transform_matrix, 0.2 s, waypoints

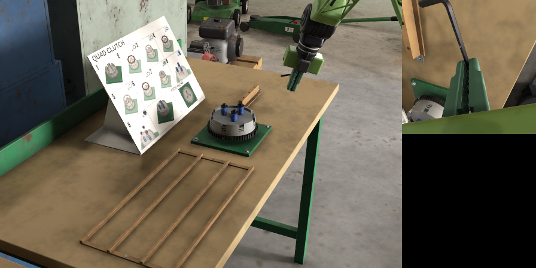R 970 -246 71, 22 16 -96, -54 -80 -26, 4. Base. Camera -248 809 765, 76 -45 -47, -51 -86 1
matrix: 0.809 -0.543 0.224 0.970 -0.580 -0.799 0.156 -0.246 0.094 -0.257 -0.962 0.071; gripper: 0.004
base: 0.000 0.000 0.000

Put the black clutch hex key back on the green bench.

matrix: 0.728 -0.665 0.166 0.969 -0.684 -0.686 0.250 -0.243 -0.053 -0.295 -0.954 0.047; gripper: 0.000
